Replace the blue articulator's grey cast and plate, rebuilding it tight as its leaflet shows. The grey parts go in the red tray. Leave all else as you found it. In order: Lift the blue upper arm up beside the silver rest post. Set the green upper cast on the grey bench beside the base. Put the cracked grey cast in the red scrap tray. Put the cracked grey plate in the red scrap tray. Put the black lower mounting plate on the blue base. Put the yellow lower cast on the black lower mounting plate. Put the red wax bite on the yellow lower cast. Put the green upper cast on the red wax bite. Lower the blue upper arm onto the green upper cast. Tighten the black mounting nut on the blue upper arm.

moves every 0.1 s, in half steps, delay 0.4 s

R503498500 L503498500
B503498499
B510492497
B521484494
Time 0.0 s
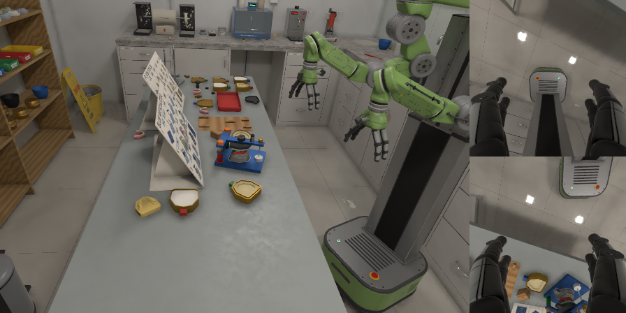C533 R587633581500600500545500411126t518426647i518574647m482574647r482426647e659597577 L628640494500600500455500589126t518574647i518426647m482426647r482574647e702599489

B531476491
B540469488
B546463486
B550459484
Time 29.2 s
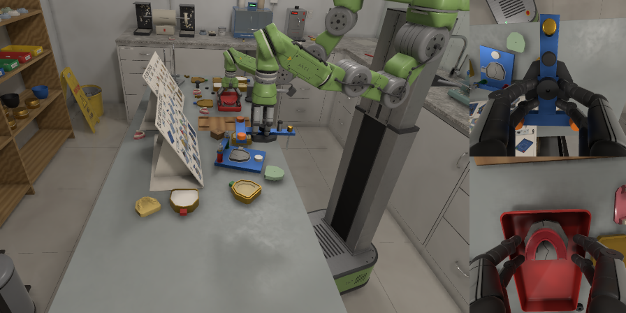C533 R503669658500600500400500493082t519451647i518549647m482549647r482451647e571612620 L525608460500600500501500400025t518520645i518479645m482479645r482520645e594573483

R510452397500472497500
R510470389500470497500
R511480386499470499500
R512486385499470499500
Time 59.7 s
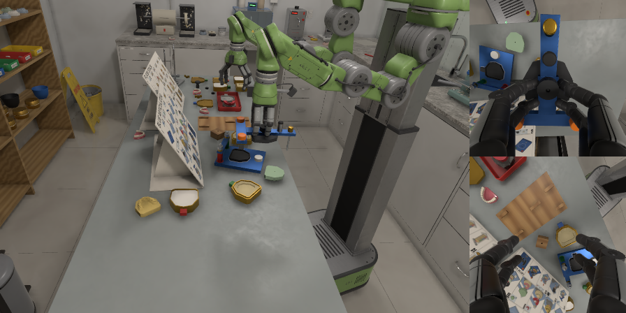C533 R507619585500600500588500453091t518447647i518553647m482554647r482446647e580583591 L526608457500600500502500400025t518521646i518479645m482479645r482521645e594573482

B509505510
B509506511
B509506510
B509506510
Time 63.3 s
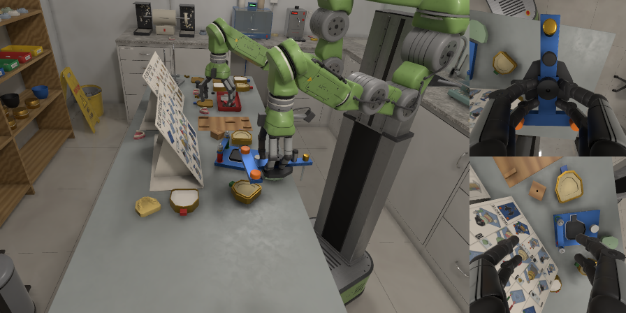C533 R490619539500600500595500469091t518447647i518553647m482554647r482446647e560583557 L530608415500600500519500402025t518521646i518479645m482479645r482521645e593573451

B508505509
B509505509
B509506510
B509506510
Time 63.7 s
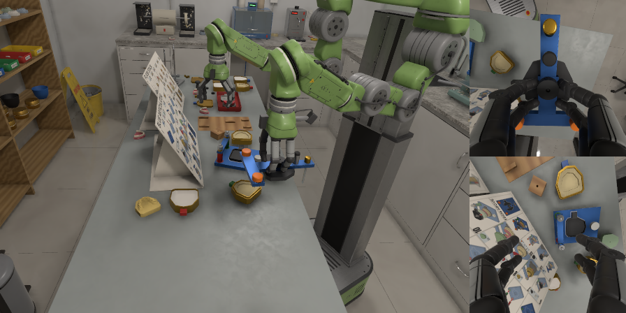C533 R488619533500600500596500471091t518447647i518553647m482554647r482446647e559583553 L531608411500600500521500402025t518521646i518479645m482479645r482521645e593573448

B509506510
B509505510
B508505509
B507504508
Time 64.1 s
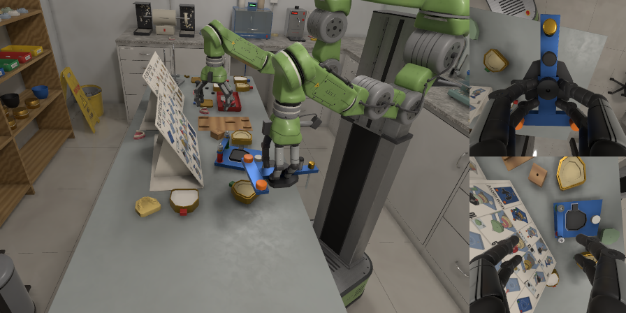C533 R487619526500600500596500474091t518447647i518553647m482554647r482446647e556583547 L532608405500600500523500403025t518521646i518479645m482479645r482521645e594573443

B507504507
B505503506
B504502505
B502501503
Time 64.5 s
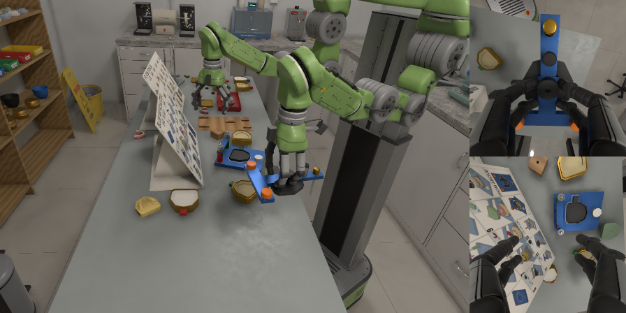C533 R485619518500600500597500476091t518447647i518553647m482554647r482446647e554583541 L534608398500600500526500403025t518521646i518479645m482479645r482521645e595573439

hold
B501501501
B502502502
B504502504
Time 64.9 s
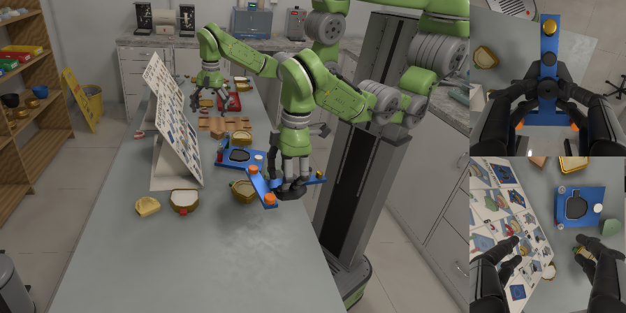C533 R484619514500600500597500477091t518447647i518553647m482554647r482446647e553583539 L535608395500600500527500404025t518521646i518479645m482479645r482521645e595573436

B505503505
B506504507
B507505508
B508505509
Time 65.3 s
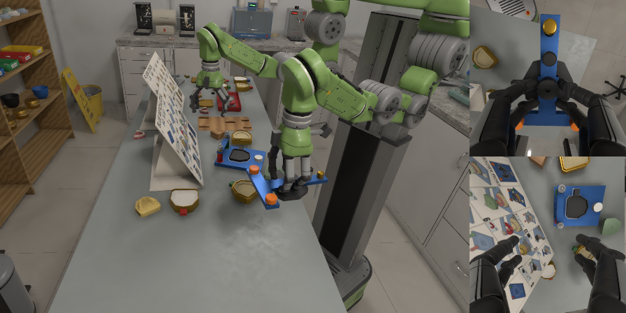C533 R484619513500600500598500478091t518447647i518553647m482554647r482446647e553583537 L536608394500600500528500404025t518521646i518479645m482479645r482521645e595573435

B509505510
B509505510
B509505510
B509505510
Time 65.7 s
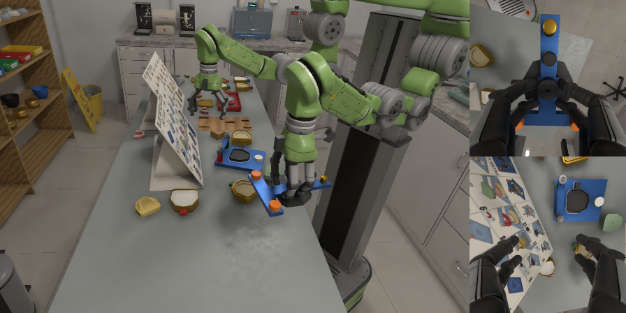C533 R483619506500600500598500480091t518447647i518553647m482554647r482446647e551583532 L537608388500600500530500405025t518521646i518479645m482479645r482521645e596573431

B509505510
B508505509
B507505508
B506504507
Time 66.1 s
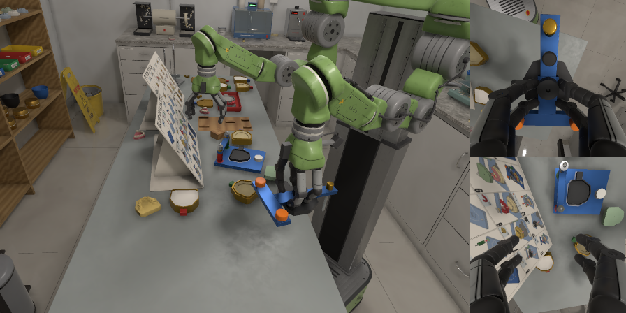C533 R482619497500600500599500483091t518447647i518553647m482554647r482446647e549583526 L539608381500600500533500406025t518521646i518479645m482479645r482521645e597573426

B505503506
B504502504
hold
hold
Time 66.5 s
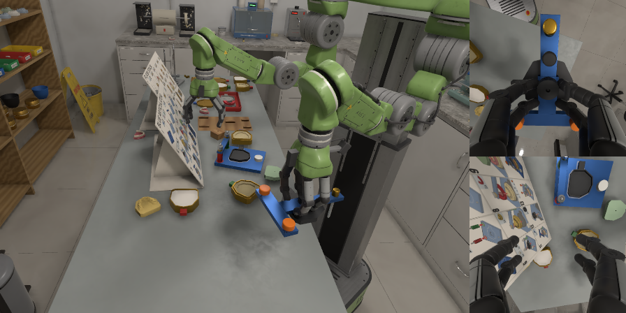C533 R481619491500600500599500486091t518447647i518553647m482554647r482446647e548583521 L542608376500600500535500406025t518521646i518479645m482479645r482521645e598573422

B501501501
B502502503
B504502505
B505503506
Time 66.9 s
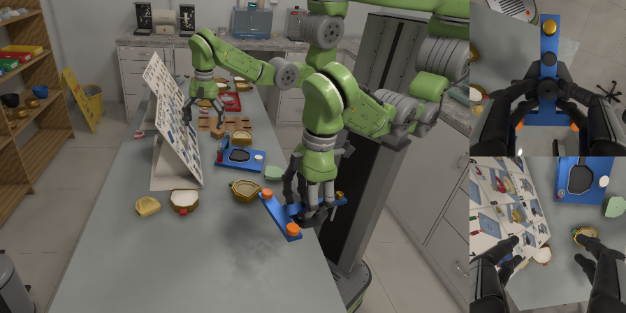C533 R481619489500600500599500486091t518447647i518553647m482554647r482446647e547583519 L542608374500600500536500407025t518521646i518479645m482479645r482521645e598573421

B507504507
B508505508
B509505509
B509505510
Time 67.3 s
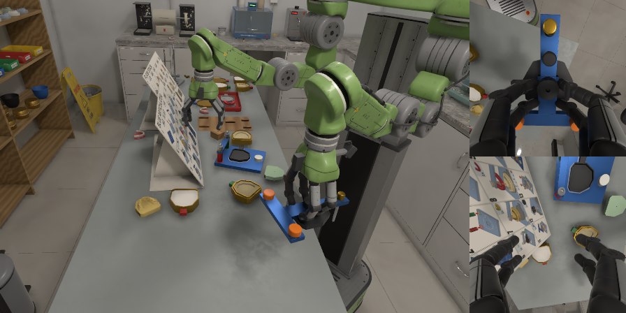C533 R481619486500600500599500487091t518447647i518553647m482554647r482446647e546583517 L543608372500600500537500407025t518521646i518479645m482479645r482521645e598573419

B509505510
B509506510
B509506510
B508505510
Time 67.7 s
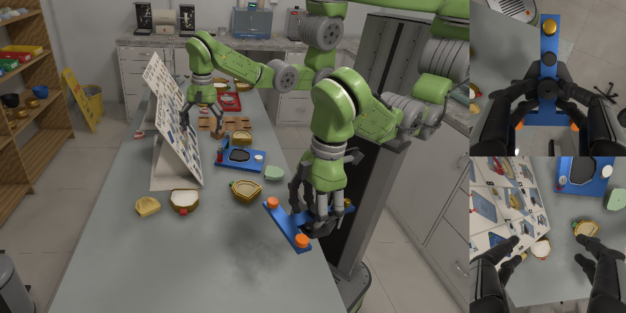C533 R480619478500600500599500490091t518447647i518553647m482554647r482446647e545583511 L545608366500600500539500408025t518521646i518479645m482479645r482521645e599573414

B508504509
B507504508
B506504507
B504503505
